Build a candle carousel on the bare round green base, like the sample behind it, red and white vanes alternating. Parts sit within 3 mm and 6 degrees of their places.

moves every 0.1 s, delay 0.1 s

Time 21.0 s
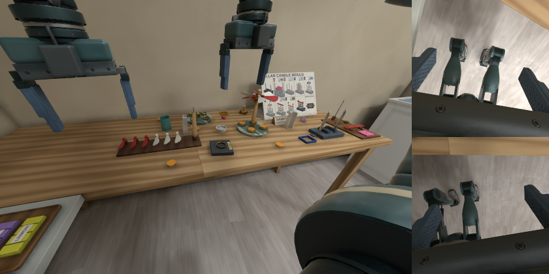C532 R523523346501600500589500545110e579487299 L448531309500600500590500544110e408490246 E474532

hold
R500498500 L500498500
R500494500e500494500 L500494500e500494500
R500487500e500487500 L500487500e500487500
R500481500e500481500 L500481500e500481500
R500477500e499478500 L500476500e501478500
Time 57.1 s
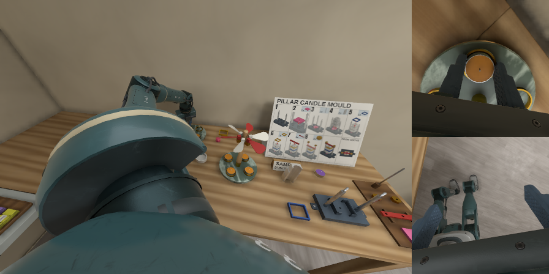C541 R619519209500600499549500413110e575483152 L467633428491598519591500542036e450546353 E561541

hold
L500501500500500500510
hold
hold
hold
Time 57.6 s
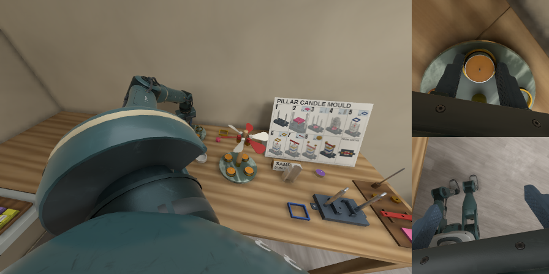C541 R619519209500600499549500413110e575483152 L467633427492598518591500542046e450546353 E561541

L500498500
L500491500
L500484497500499500500
L498481485500495500500
L496482471500489500512
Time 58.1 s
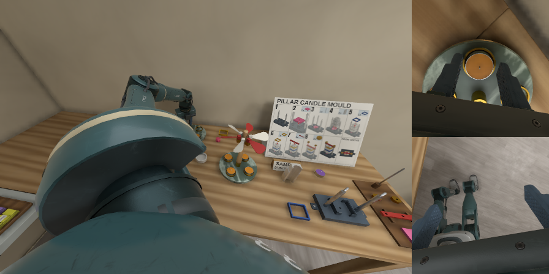C541 R619519209500600499549500413110e575483152 L467628425491598518590500544046e444544351 E561541

L493485456500476500500
L491490445500463500500e460501475
L490495437500454501500e464504475
L490500434500451501500e468504475
L491504440499457500500
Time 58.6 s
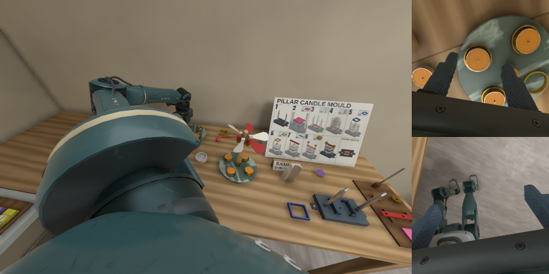C541 R619519209500600499549500413110e575483152 L462623397482598510545499589058e424544339 E561541

L492508448499465500500
L495511464499477500500
L497513478499487500500
L499511490499495500500
L499508496
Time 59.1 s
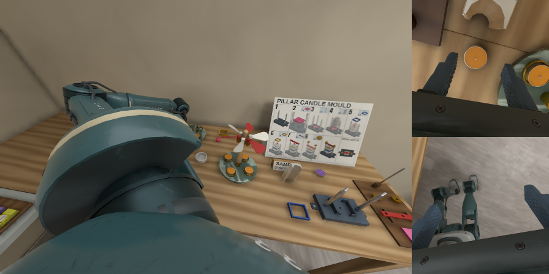C541 R619519209500600499549500413110e575483152 L460627380480598503509499600058e419544334 E561541

L500504499
hold
hold
hold
L499507501
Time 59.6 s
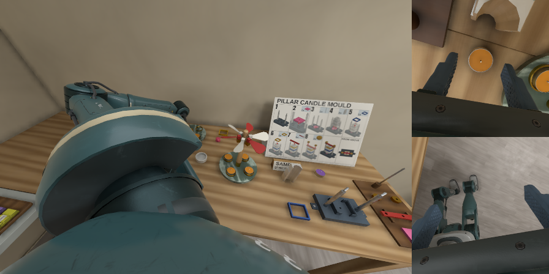C541 R619519209500600499549500413110e575483152 L460629380480598502509500600058e419543334 E561541

L499513502500500500489
L499517502e507504506
L499517501
L500513501
L500508500
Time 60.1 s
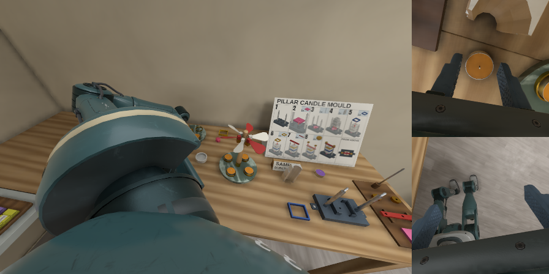C541 R619520209500600499549500413110e575483152 L460636381479598502509500600047e422545337 E561541

L500504500
hold
hold
L501500500500500500486
hold
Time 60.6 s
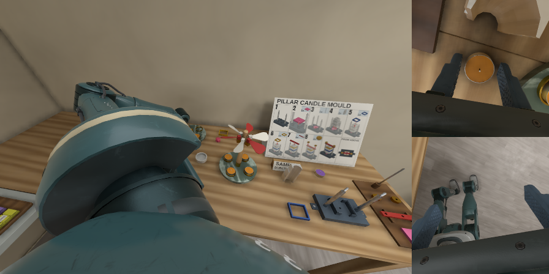C541 R619520209500600499549500413110e575483152 L460637381480598502509500600043e423544337 E561541

L500500500
hold
hold
L500500500500500500496
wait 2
L500491500
L502482503
L509476515500505500500
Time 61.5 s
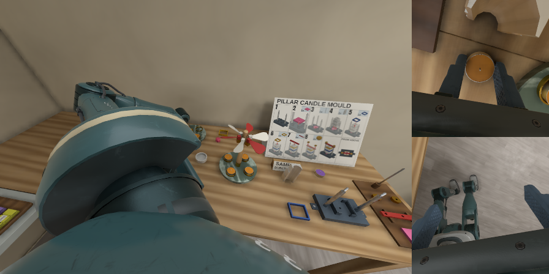C541 R619520209500600499549500413110e575483152 L460635381480598502509500600036e421544336 E561541

L518474530500511500500
L528475545500522500500
L534479554500532500500
L537483559500538500500
L537489559501538500500
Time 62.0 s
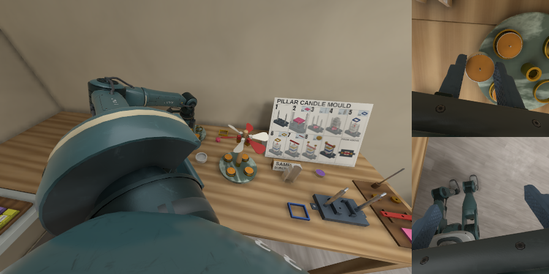C541 R619520209500600499549500413110e575483152 L472623401482598508544500590036e435543347 E561541

L534498554501534500500
L529507547501529500500
L519515531501519500500
L510518517501509500500
L502515506501503500500
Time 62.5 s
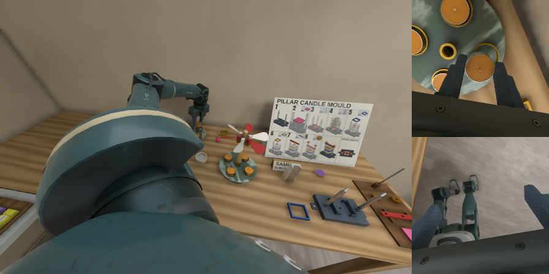C541 R619520209500600499549500413110e575483152 L486625423488598516581500559036e456545355 E561541

L500509502
L500504500
hold
hold
hold
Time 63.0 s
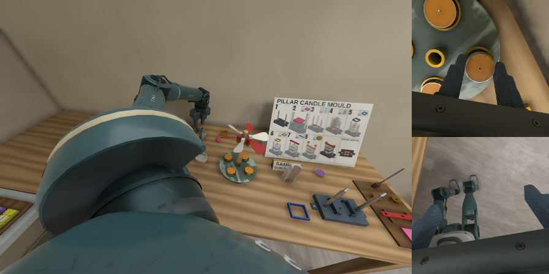C541 R619520209500600499549500413110e575483152 L487629424488598517582500557036e457546356 E561541

hold
L500506500e504498501
L500511500499500500500
L501511501
L501509500
L500505500
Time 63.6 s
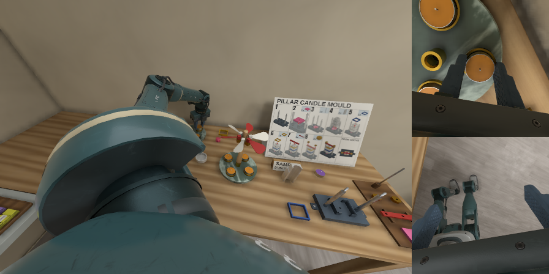C541 R619519209500600499549500413110e575483152 L487633424488598516582500557036e460546356 E561541

L500502500
hold
hold
L500501500500500500510
hold
hold
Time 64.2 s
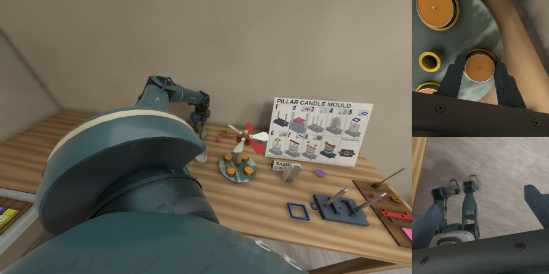C541 R619519209500600499549500413110e575483152 L487633424488598517582500557046e461546356 E561541

hold
L500495500
L500487500
L497474495
L493461487499500499500
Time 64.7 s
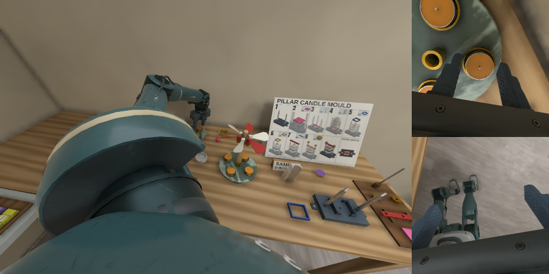C541 R619520209500600499549500413110e575483152 L487628424488598516582500557046e457544355 E561541

L487454476498498498500
L481456465497497498500
L477461457497496498500
L474466451496496497500
L472471448495496497500e453513466
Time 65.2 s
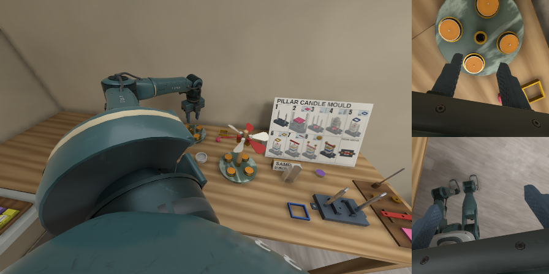C541 R619519209500600499549500413110e575483152 L476605403493599511579499562046e431544344 E561541

L471474446495496497500e458515464
L472477446495496497500e462516461
L471478445495495497500
L471480444495495497500e468503457
L470482444495496497500e467487451
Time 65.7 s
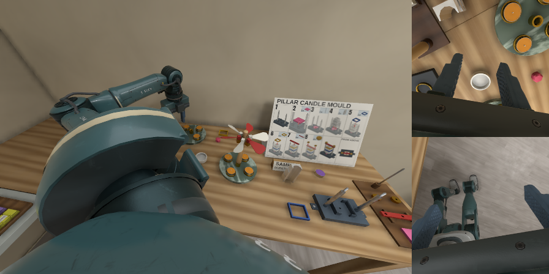C541 R619520209500600499549500413110e575483152 L462594378497600505574499567046e411551322 E561541

L472484446496497498500e470475449
L474487451496497498500e476480450
L480494462e484493459
L486501474
L493505486
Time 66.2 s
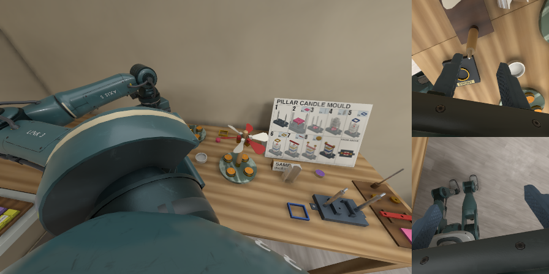C541 R619520209500600499549500413110e575484152 L451590356500600501571499570046e400545300 E561541

L497506494
L499505498
hold
hold
hold
L500507501
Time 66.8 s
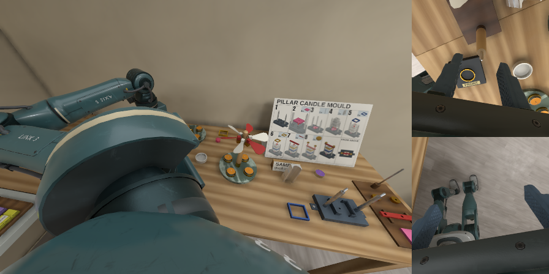C541 R619520209500600499549500413110e575484151 L450591354500600500571500570046e400545298 E561541

L500515501500500500482
L500523501
L500527501e499507498
L500527501e501508501
L500523500e500508499
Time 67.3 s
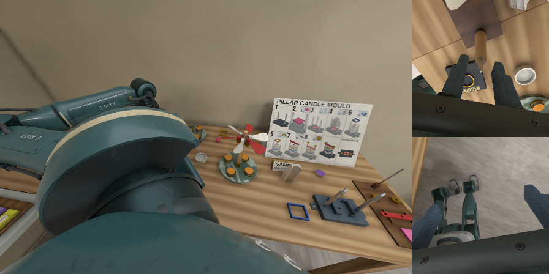C541 R619520209500600499549500413110e575483152 L450601354500600500571500570028e400546298 E561541

L500515500e501503501
L500509500
L500504500
hold
hold
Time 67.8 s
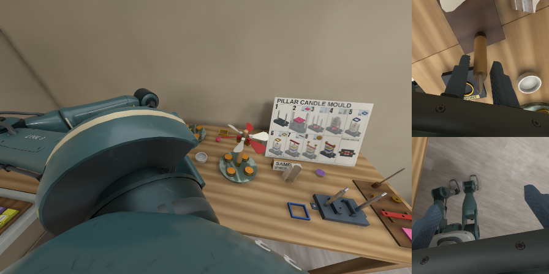C541 R619519209500600499549500413110e575483152 L450607354500600500571500570028e400547298 E561541

L500500500500500500481
hold
hold
hold
hold
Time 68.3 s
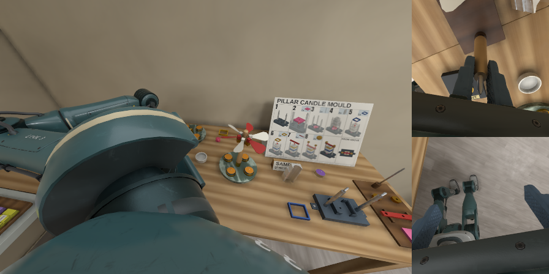C541 R619519209500600499549500413110e575483152 L450607354500600500571500570016e400547298 E561541

hold
L500493500
L500486500
L500482500
L500480500
L501477503e501498504
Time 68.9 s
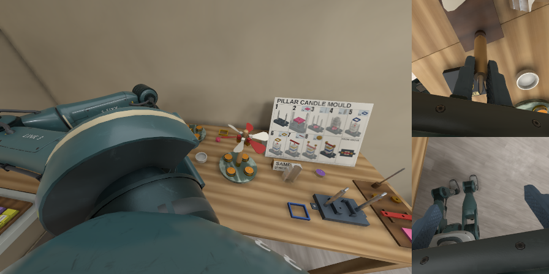C541 R619519209500600499549500413110e575483152 L450601354500600500571500570016e400545298 E561541

L504477508e503500511
L510480524
L516485539
L522490552
L525494557e527496553
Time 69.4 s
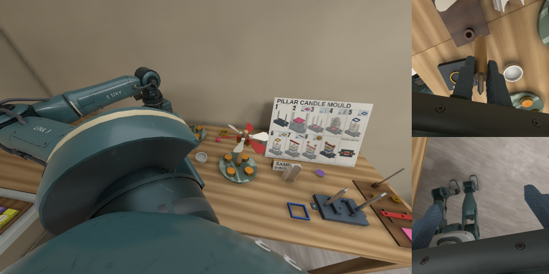C541 R619520209500600499549500413110e575483152 L455591366500600499571500570016e406543314 E561541

L526497559e533498553
L526499560e537497550
L526501560e541497546
L525503560
L522506554
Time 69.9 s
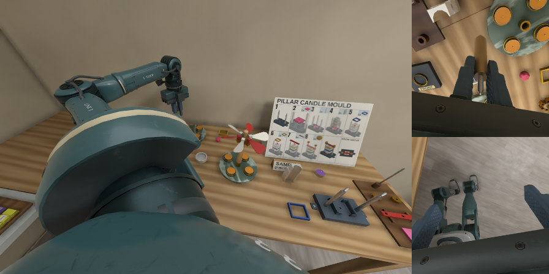C541 R619519209500600499549500413110e575483152 L469590400500600499571501570016e425541340 E561541

L519509547
L513511533
L507511520
L502509509
L500506503
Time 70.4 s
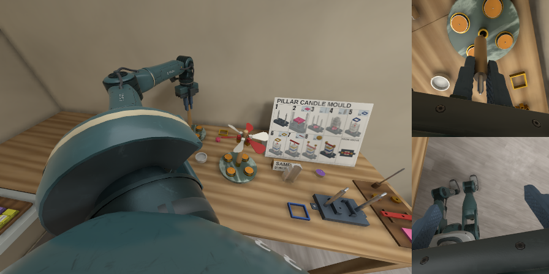C541 R619519209500600499549500413110e575483152 L476595415500600500571500570016e440541349 E561541

L500504500
hold
hold
hold
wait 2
L500502500
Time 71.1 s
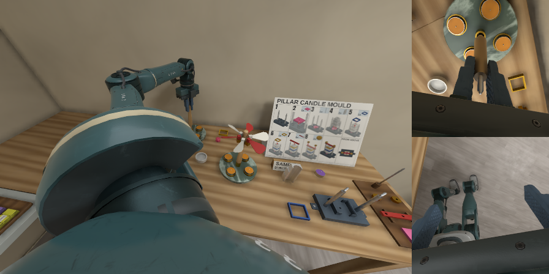C541 R619519209500600499549500413110e575483152 L476596415500600500571500570016e440541349 E561541

L500504500
L500506500
L500506500
L500506500
L500506500
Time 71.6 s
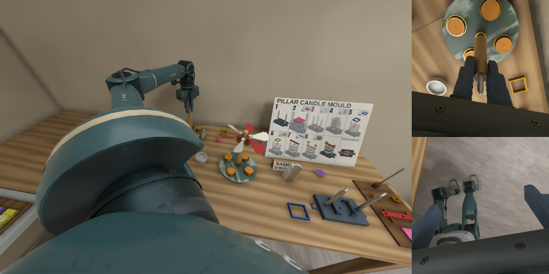C541 R619519209500600499549500413110e575483152 L476599415500600500571500570016e440541349 E561541

L500506500
L500506500
L500506500
L500505500
L500505500
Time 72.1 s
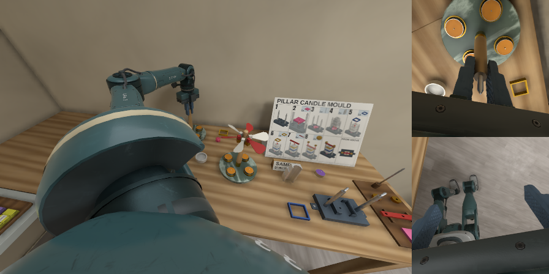C541 R619519209500600499549500413110e575483152 L476602415500600500571500570016e440541349 E561541

L500506500
L500506500
L500506500
L500504500
hold
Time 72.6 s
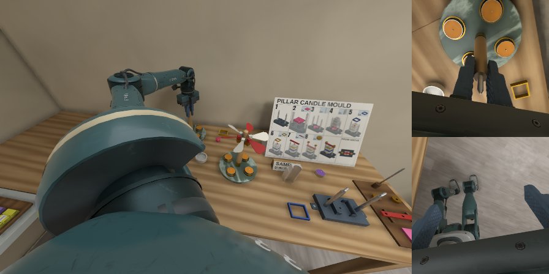C541 R619519209500600499549500413110e575483152 L476605415500600500571500570016e440542349 E561541

hold
hold
L500501500500500499514
hold
hold
hold
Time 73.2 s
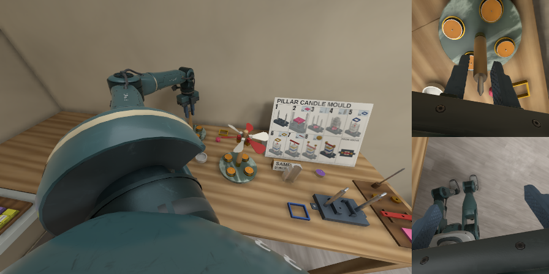C541 R619519209500600499549500413110e575483152 L476605415501600500571499570030e440542349 E561541

hold
L500494500
L500484500
L500469500
L500454500
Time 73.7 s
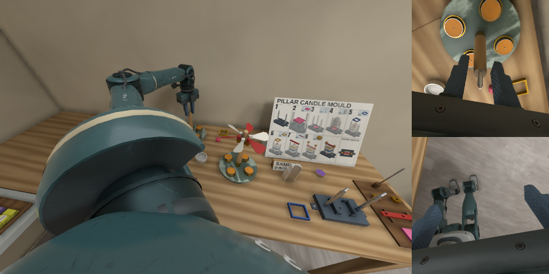C541 R619519209500600499549500413110e575483152 L476596415501600500571499570030e439541349 E561541

L503453500
L509464499500500501514
L521483498500503501500
L535501497501506501500
L549513496502512502500
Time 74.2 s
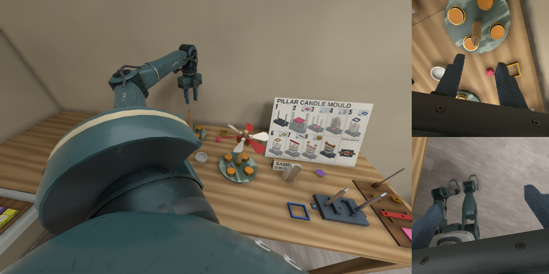C541 R619519209500600499549500413110e575483152 L484585414500600501574499567044e444540351 E561541

L559519495503519503500
Re500500500 L564521495504524503500e535500511
L565522495504526502500
L566520495505526501500
L566521495505526501500
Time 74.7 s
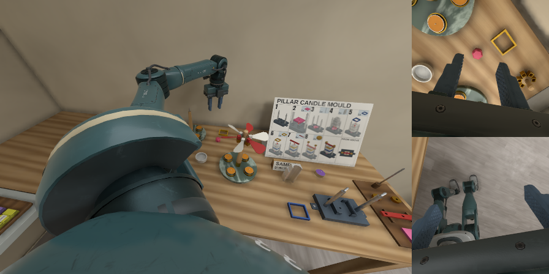C541 R619519209500600499549500413110e575483152 L516595412497600508595500532044e462541357 E561541

L566521495505526501500
L566521496506525500500
L565520495506525500500
L561519495505523499500
L549522496504518499500
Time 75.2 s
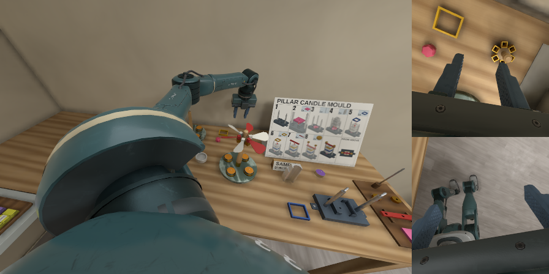C541 R619519209500600499549500413110e575483152 L553607409503598518599500484044e488546357 E561541

L533529498503512499500
L518530499502508499500
L507526500
L502518500
L500511500500500500500
